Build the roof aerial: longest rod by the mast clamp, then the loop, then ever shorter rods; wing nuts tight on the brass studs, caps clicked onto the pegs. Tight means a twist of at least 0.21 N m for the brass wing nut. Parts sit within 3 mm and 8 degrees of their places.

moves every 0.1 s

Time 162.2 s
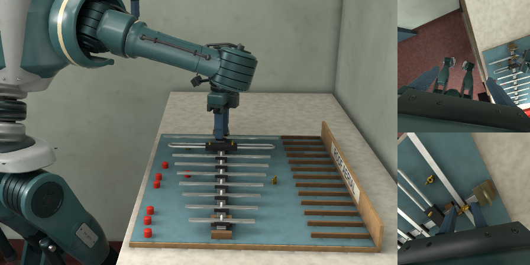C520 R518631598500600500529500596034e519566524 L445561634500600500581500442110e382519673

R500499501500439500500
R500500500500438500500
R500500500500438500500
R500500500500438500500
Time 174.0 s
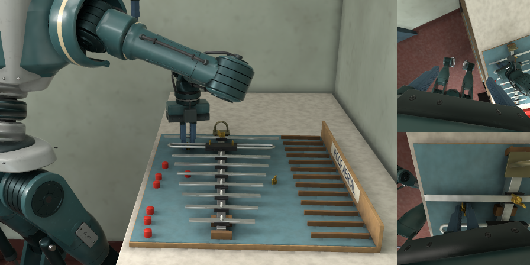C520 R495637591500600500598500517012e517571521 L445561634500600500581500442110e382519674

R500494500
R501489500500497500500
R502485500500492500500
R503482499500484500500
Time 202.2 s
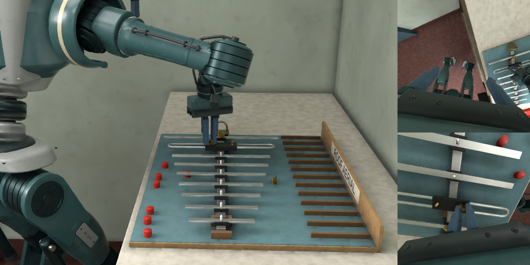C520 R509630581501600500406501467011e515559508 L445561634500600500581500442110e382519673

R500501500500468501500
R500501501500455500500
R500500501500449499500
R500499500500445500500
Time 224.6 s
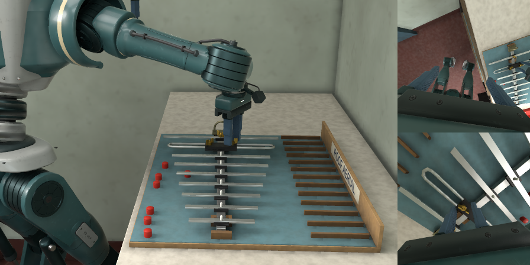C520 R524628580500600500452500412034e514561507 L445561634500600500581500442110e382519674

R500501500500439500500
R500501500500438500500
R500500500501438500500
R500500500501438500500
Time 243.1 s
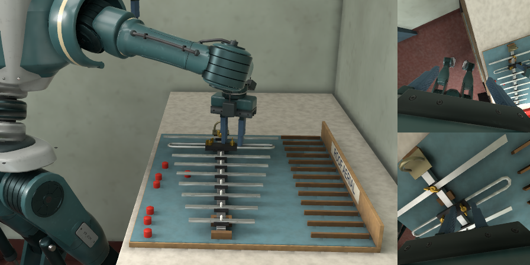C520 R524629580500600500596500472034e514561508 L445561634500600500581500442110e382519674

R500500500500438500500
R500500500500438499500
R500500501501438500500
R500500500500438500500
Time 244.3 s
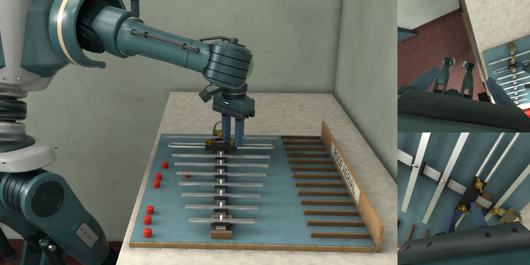C520 R524629580500600500428500569034e515560508 L445561634500600500581500442110e382519674

R499500500500447500500
R500500499500457500466
R500500500500475500500
R500500500500490500500
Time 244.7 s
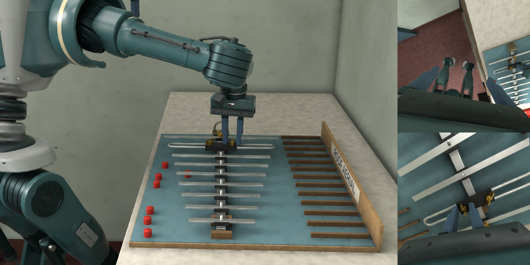C520 R524629580500600500404500527025e515560508 L445561634500600500581500442110e382519674

hold
hold
hold
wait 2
R500500500500515500500
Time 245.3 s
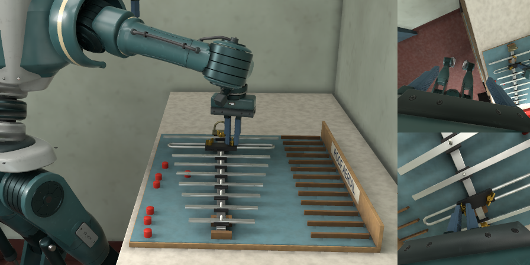C520 R524629580500600500403500525012e515560508 L445561634500600500581500442110e382519674

R500500500500532500500
R500500500500545500500
R500500500500553500500
R500500500500557500500
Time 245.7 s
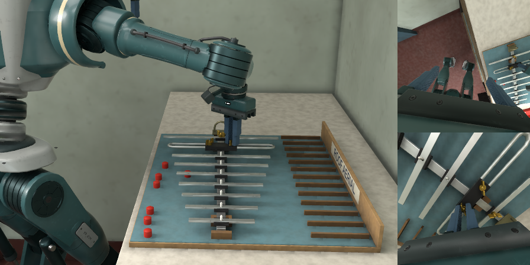C520 R524629580500600500433500574012e515560507 L445561634500600500581500442110e382519674

R500500500500558500500
R500500501500557500500
R500500501500557500500e501498501
R500500500500558500500
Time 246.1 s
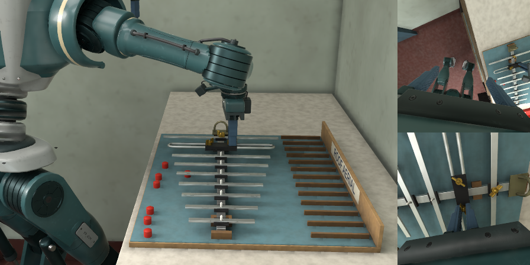C520 R524629580501600500509500600011e515560508 L445561633500600500581500442110e382519674

R500500500500558500500
R500500500500558500500
R500500500500558500500
R500500500500558500500
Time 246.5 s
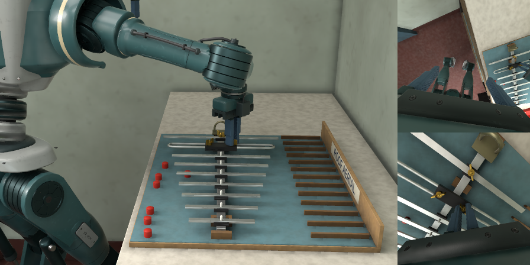C520 R524630580500600499579500561011e515560508 L445561634500600500581500442110e382519674

R500500500500558500500
R500500500500558500500
R500500500500558500500
R500500500500558500500
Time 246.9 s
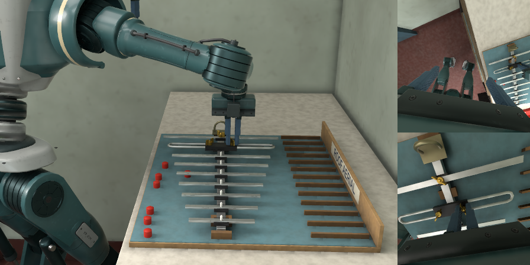C520 R524630580500600500599500483011e515561508 L445561634500600500581500442110e382519674

R500500500500557500500
R500500500500557500500
R500500499500558500500
R500500499500558501500
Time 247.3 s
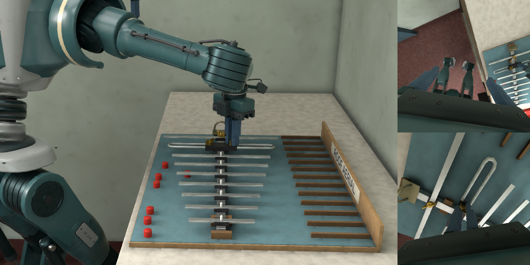C520 R524630580500600500554500416011e514561507 L445561634500600500581500442110e382519674

R500500500499557501500
R500500500499550500500
R500500500500542500500
R500500500500535500500
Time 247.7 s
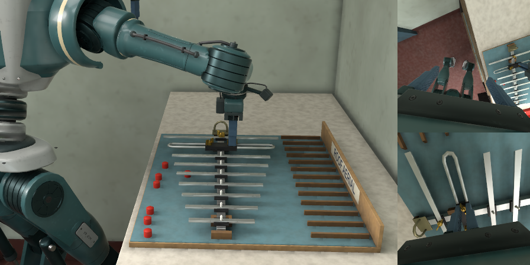C520 R524630580500600500486500401011e514562507 L445561634500600500581500442110e382519674

R500500500500531500500
R499500500500529500500
R499500500500528500500
R499500500500528500500
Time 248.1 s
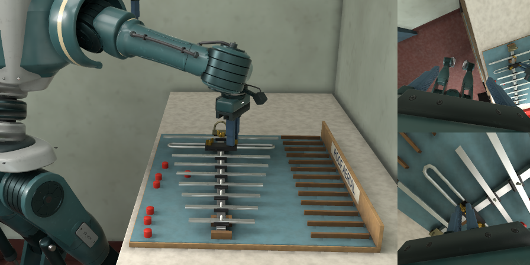C520 R524630580500600500446500416011e514562507 L445561634500600500581500442110e382519674

R499500500500529501500
R499500500500529501500
R499500500500529501500
R499500500500529500500
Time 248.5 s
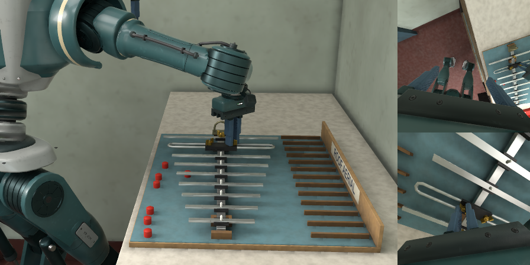C520 R524630580500600501417500444011e514562507 L445561634500600500581500442110e382519674

R499500500500528500500e501497501
R499500500500522501500
R499500500500515501500
R499500500500511501500
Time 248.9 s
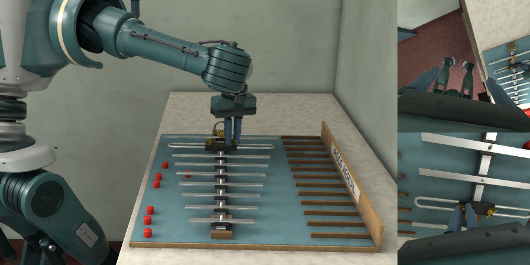C520 R524630580500600501404500470011e514562507 L445561634500600500581500442110e382519674

R499500500500510500500
R499500500500511500500
R499500500500510500500
R499500500500507501500
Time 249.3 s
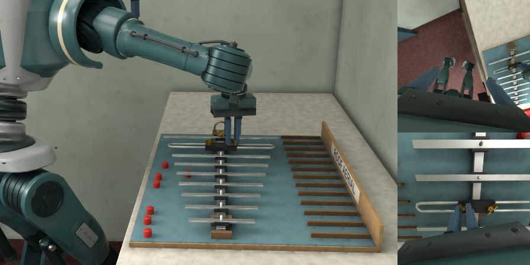C520 R524630580501600501401501485011e514562507 L445561634500600500581500442110e382519674

R500500500500499500500
hold
hold
hold
hold
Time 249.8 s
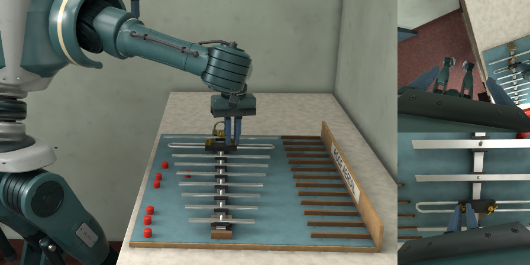C520 R524630580501600501401501484011e514562507 L445561634500600500581500442110e382519674

R500500500500500500512
R500500500499500501500
hold
R500500500
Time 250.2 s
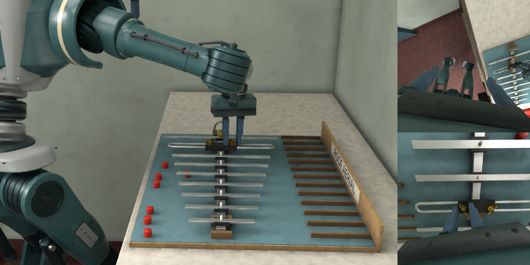C520 R524630580500600500401500484023e514562507 L445561634500600500581500442110e382519674

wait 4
R500494500
R500487500
R500476500
R500470500
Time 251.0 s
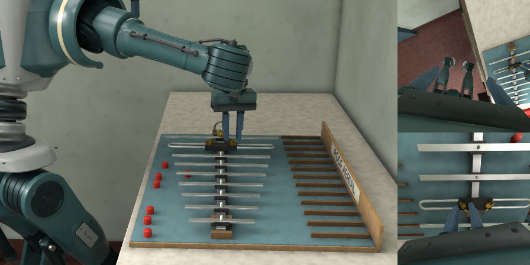C520 R524624580500600500401500484023e514560507 L445561634500600500581500442110e382519674

R501473500
R500482500
R500491500
hold
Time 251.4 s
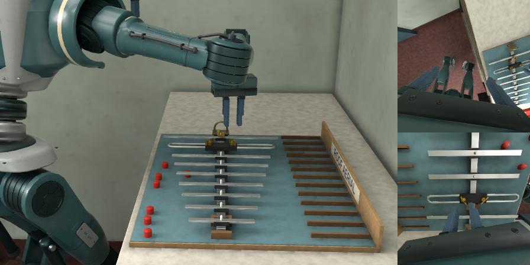C520 R524616580500600500401500484023e514558506 L445561634500600500581500442110e382519674

hold
hold
B498502496
B492508486
B484517471
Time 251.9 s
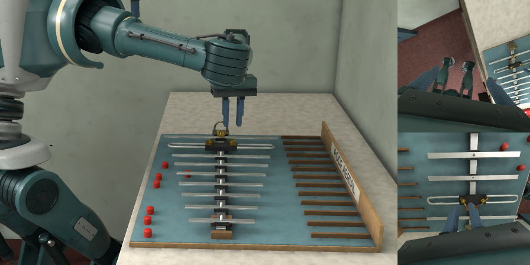C520 R523616578499600500401499486023e512558504 L445561633500600500580500440110e383519673

B477525457
B473531448
B471533445
B471532446
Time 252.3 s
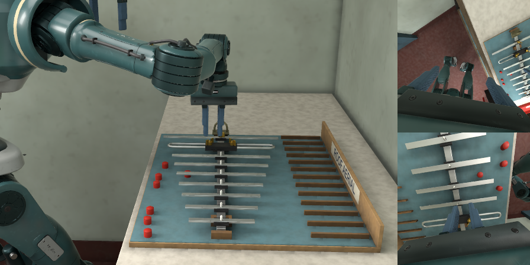C520 R510616561500600500400500497023e487558487 L439561624500600500573500431110e382519672

B475528453
B481521464
B489512479
hold
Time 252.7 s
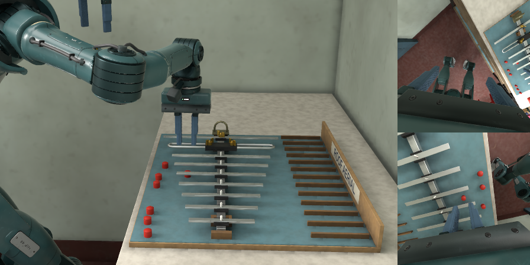C520 R494616544500600500401500510023e465558476 L431561617500600500563500422110e381519671

hold
hold
hold
hold
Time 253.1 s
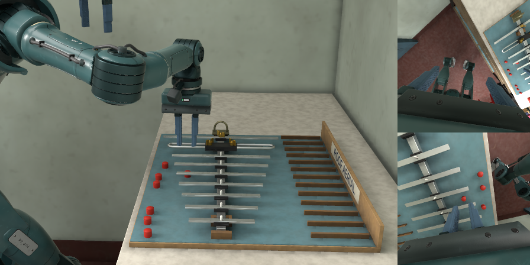C520 R494616545500600500401500510023e466558476 L432561617500600500563500423110e382519671

hold
hold
R498502502500497500500
R496505504500493500500
R492510508500487500500
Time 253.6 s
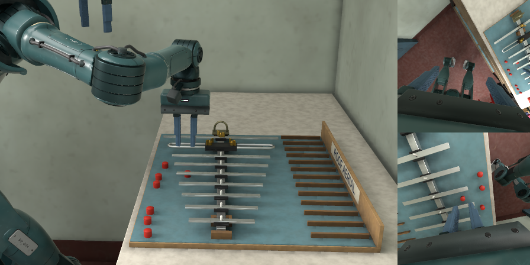C520 R493617545500600500400500506023e466559476 L432561617500600500563500422110e382519671

R489513512500480500500
R485516517500473500500
R482517519500469499500
R481517520500468499500
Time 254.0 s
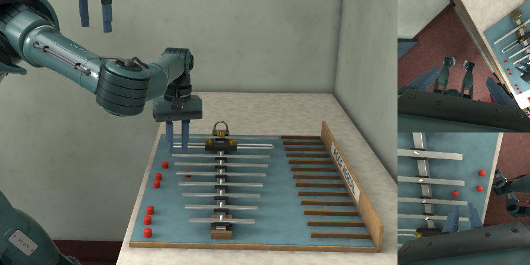C520 R489622550500600500403500476023e467565480 L432561617500600500563500422110e382519671

R482515520500470500500
R485512517501475500500
R488509513501481500500
R492507508500488500500
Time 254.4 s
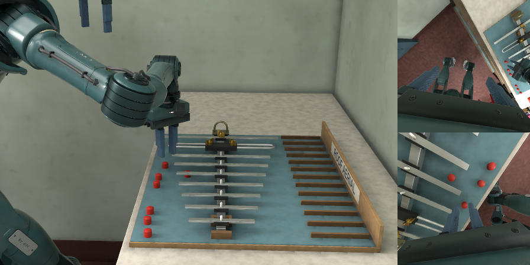C520 R481629558500600500421500438023e469571485 L432561617500600500563500422110e382519671

R496504505500494500500
hold
R500501500
hold
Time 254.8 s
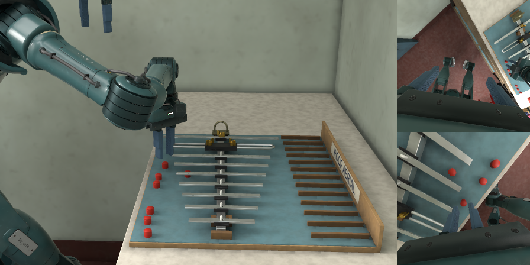C520 R480630560500600500425500434023e469573486 L432561617500600500563500422110e382519671

hold
hold
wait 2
R500502500
R500504499
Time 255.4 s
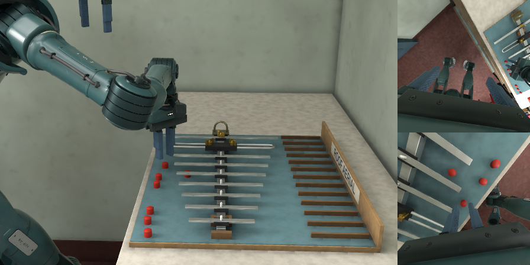C520 R480630560500600500425500434023e469573486 L432561617500600500563500422110e382519671

R500508499
R500511499
R500512500
R500511500
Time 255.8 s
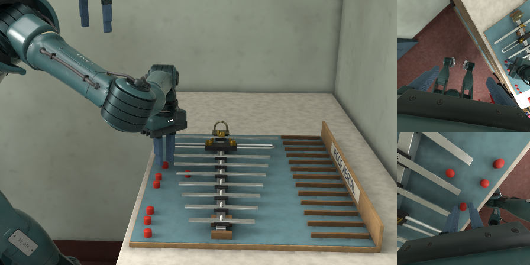C520 R481635559500600500425500434023e468574486 L432561617500600500563500422110e382519671

R500509500
R499506500
hold
hold
R500500500500500500477
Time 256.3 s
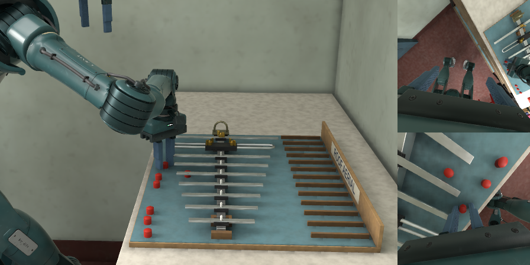C520 R480637559500600500425500434023e468575486 L432561617500600500563500422110e382519671

hold
hold
hold
hold
hold
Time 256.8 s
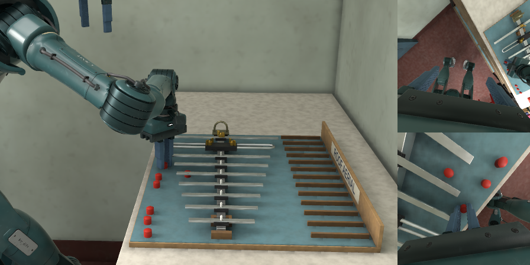C520 R480637559500600500425500434015e468575486 L432561617500600500563500422110e382519671

R501497500
R501493500
R502486500
R504481500500499500500
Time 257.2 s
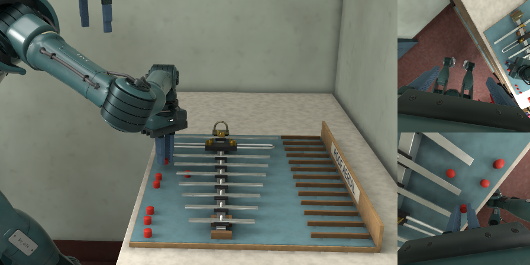C520 R481633559500600500425500434015e468574486 L432561617500600500563500422110e382519671

R513476502500497500500
R523475503500494500500
R536479505500491500500
R545485506500489500500
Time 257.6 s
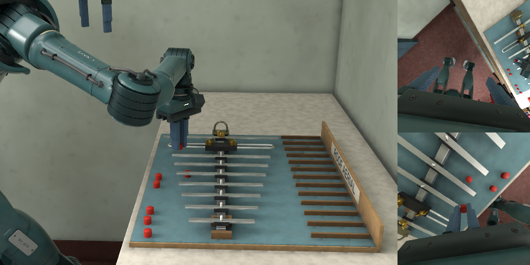C520 R492624561500600500432500427015e471572488 L432561617500600500563500422110e382519671

R550492507499488500500
R550498507499488499500
R544502506500490499500
R535504504500493499500
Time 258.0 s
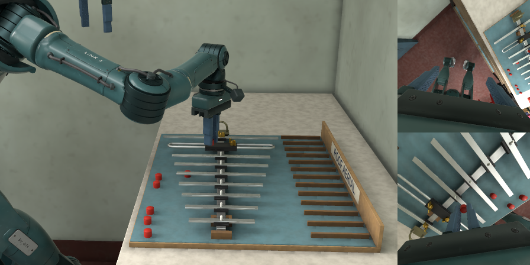C520 R511623563499600500444499417015e475574498 L432561617500600500563500422110e382519671

R523504503500495499500
R512504502
R505502501
hold
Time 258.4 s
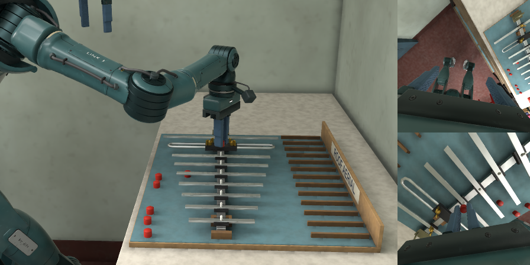C520 R516624564500600500446500416015e476574501 L432561617500600500563500422110e382519671

hold
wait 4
R500502500
R500505500
R499509500
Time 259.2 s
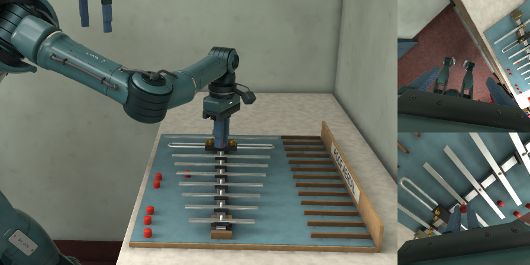C520 R516625564500600500446500416015e476574501 L432561617500600500563500422110e382519671

R499511500
R500511501
R500511500
R500510500
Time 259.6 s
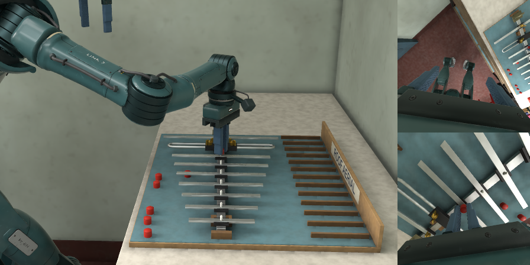C520 R516629564500600500446500416015e475576501 L432561617500600500563500422110e382519671

R500509500
R500508500
R500509500
R499509500
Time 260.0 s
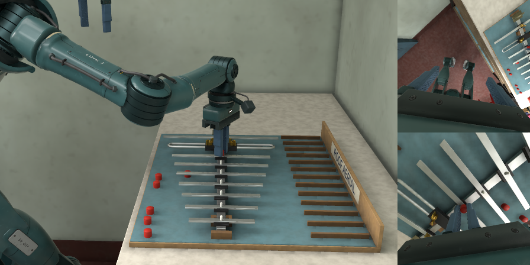C520 R516630564500600500446500416015e475576501 L431561617500600500563500422110e382519671

R499508500
R499504500
R499500500
R499499500
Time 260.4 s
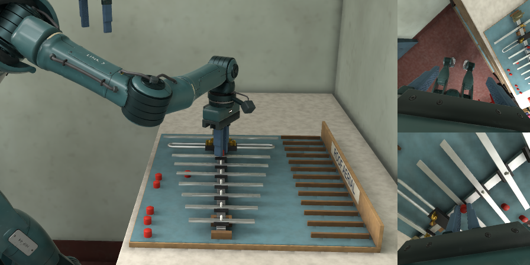C520 R516630564500600500446500416015e475576501 L432561617500600500563500423110e382519671

hold
hold
R499499500500500500510
R499499500500500500508
hold
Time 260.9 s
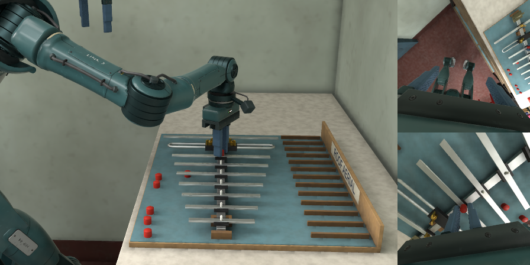C520 R516630564500600500446500416023e475576501 L432561617500600500563500422110e382519671

hold
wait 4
R501500500
hold
hold
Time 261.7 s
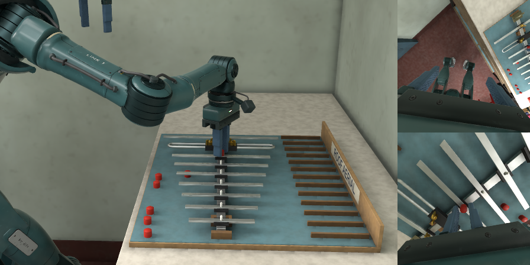C520 R516630564500600500446500416023e475576501 L432561617500600500563500422110e382519671

hold
R500497501
R500494500500498500500
R498491499500494500500
R497490496500489500500
